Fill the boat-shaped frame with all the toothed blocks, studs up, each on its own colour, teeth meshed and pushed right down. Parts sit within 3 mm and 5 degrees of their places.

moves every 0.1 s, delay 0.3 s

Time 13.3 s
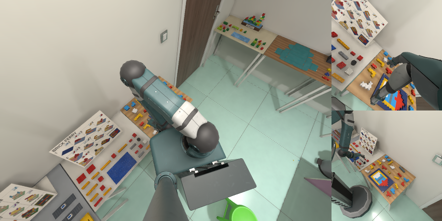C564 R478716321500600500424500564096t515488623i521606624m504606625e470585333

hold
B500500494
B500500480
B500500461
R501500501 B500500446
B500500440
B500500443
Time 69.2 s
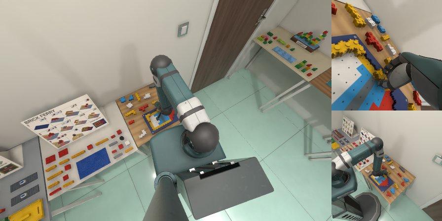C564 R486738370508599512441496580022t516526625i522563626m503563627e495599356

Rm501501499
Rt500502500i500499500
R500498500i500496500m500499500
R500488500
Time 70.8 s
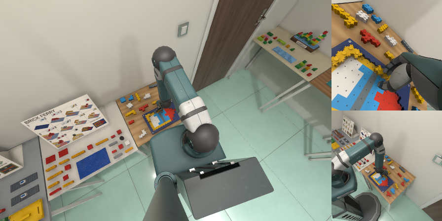C564 R488734367508598482459520589028t515524624i521566624m504569625e498589356

Ri500508503m500502501
R503506496i501510503m500502501
R502498496i501511503m500502501
R504491498499500499500i501512502
R510491507501502500500m500500499
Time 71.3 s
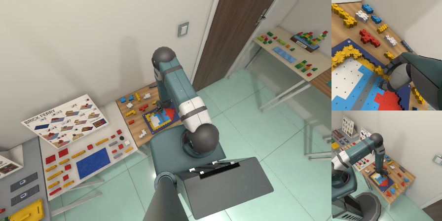C564 R488734367508598482459519589028t515524624i521565624m504570625e498589356

R519495516503505500500i500499500
R531499526506508501500i500495499
R540501533508510501500i499494499
R546501538509511500500
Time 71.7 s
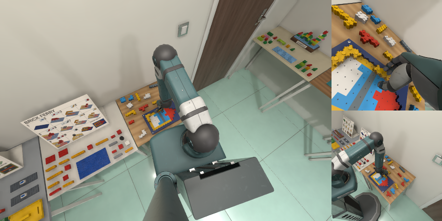C564 R492731368508598483461519590035t515524624i522577626m504571625e502586357

R549501539510511499500
R549501539510510499500
R545501536509508498500
R537501529508506498500
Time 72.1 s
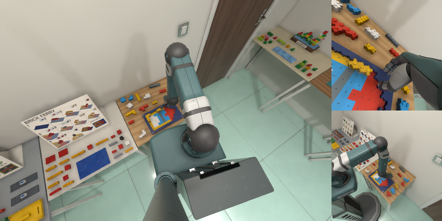C564 R508732382505600493474508596032t515524624i521571625m504571625e518589362

R527501521506505498500
R516500511
hold
hold
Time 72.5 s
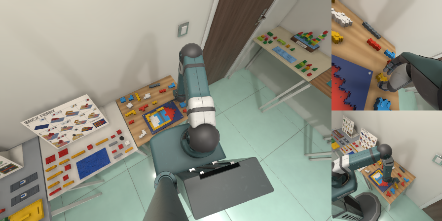C564 R524732396507600504485497599032t515524624i521571625m504571625e529592364

hold
hold
hold
hold
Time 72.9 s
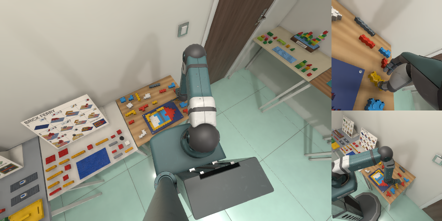C564 R527732398508600506487495599032t515524624i521571625m504571625e531592364

R500508500
R500516500
R500518500
R499515500
R499509500
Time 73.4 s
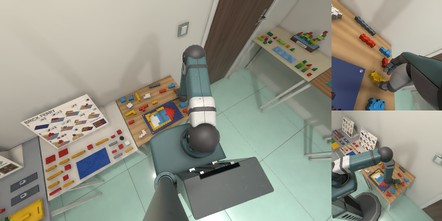C564 R527735398508600506487496599032t515524624i521571625m504571625e531596365

hold
hold
hold
Rt500505500i500495500m500496500
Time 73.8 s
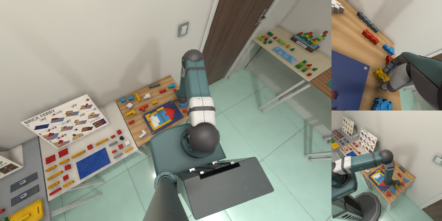C564 R527739398508600506487495599032t515524624i521571625m504571625e530600365

hold
Ri500495500m500496500
Ri500499500m501500500
Rt500504499i500498499m500499500
hold
R501500500500505504500
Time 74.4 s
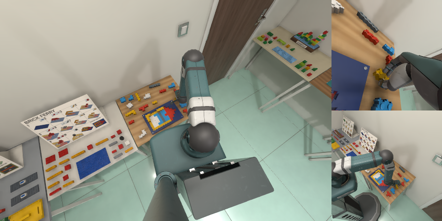C564 R527739398508600506487495599023t515528624i521566625m504567625e530600365

R502500500499513510500i500498500
R502500500499515511500
Rt500501500
hold
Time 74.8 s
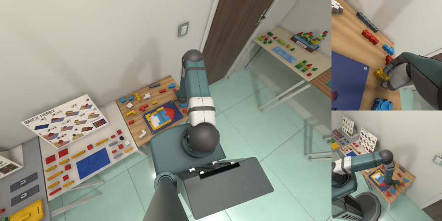C564 R527739398504600505492495600020t515530624i521565625m504566625e531600365

R500500500500500500500t500502500m500499500
hold
Rt500501500i500499500
Rt500499500i500499500m500501500
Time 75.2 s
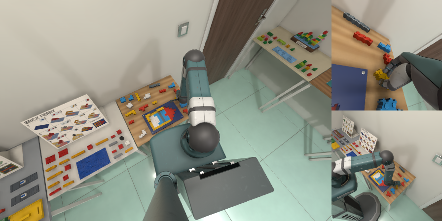C564 R527739398497600504503496600020t515530624i521565625m504566625e532600365

Rt500498500i500501500
hold
hold
Rt500499500i500501500
Rt500499500i500501500
Rt500498500m500501500
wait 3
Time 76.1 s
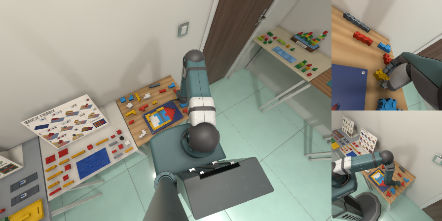C564 R527739398497600504503496600025t515526624i521567625m504567625e532600365

Rt501505500i501496500m500495501
hold
Ri500496500
Rt501503500i500496500m500494499
Rt501505500i500496500m500494499
Rt501507499i500496500m500494499
Rt501509499i499496500m501494499
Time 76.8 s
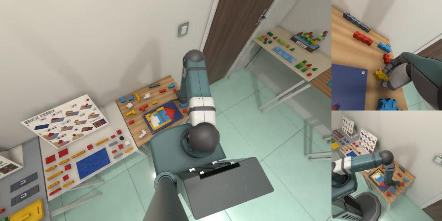C564 R527739398497600504503496600019t515529625i522564626m504563626e532600365

Rt500511498m501493498
Rt500511497i499495499m501492497
hold
hold
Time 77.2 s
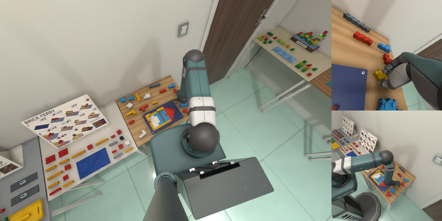C564 R527739398497600504503496600017t516529625i521563627m504560627e532600365

R500492500
R498483498
R487476492500497500500
R474475483500493499500
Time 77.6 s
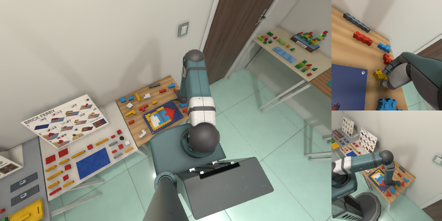C564 R527738398497600504503496600016t516530625i521562627m504560627e532599365

R462480475500489499500
R453488470500486499500
R447495466500484499500
R445498465500483499500
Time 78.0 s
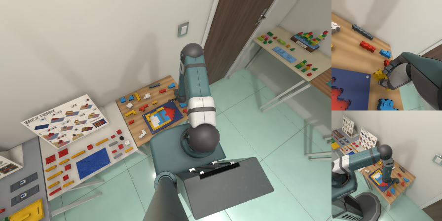C564 R517729392497600504493495600016t516530625i521562627m504560627e525589363

R445500465500483500500
R446502465500482500500
R446505465500482500500
R447507465500482500500
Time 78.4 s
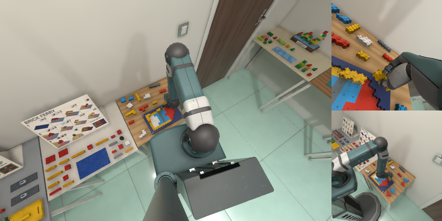C564 R496727378497600504470495595016t516530625i521562627m504560627e506588359

R456507472500485500500
R469505480500489500500
R484503490
R494501496
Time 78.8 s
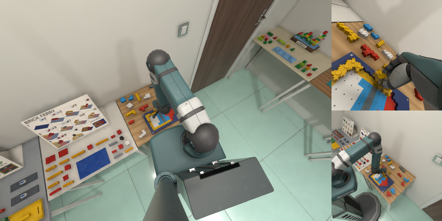C564 R476730364498600504447495585016t516530625i521562627m504560627e489591351

R498500499
hold
hold
hold
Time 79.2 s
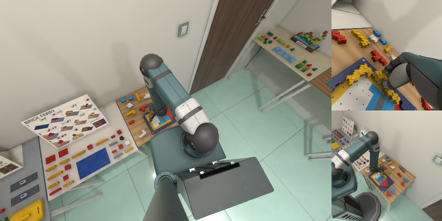C564 R472730362497600504443495582016t516530625i521562627m504560627e485592349

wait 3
R500503500501498499500
R499507500501497498500
R499506500501498499500
R500503500
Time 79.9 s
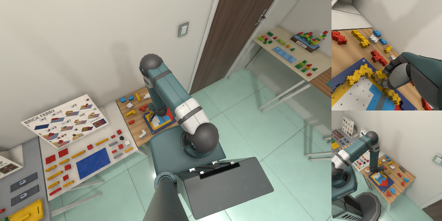C564 R471731362498600504442495582016t516530625i521562627m504560627e485592349

R500501500
R500501500
R500501500
R500501500
